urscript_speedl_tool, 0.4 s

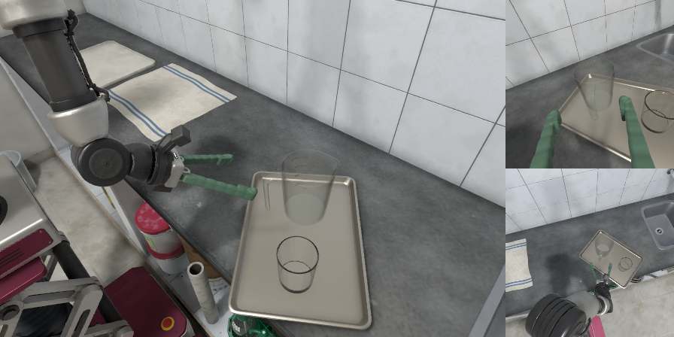R -55 454 458, 74 56 37, 45 0 -89, 96. Camera 632, -4 69 72, 100 6 0

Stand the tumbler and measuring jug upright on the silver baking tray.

halt
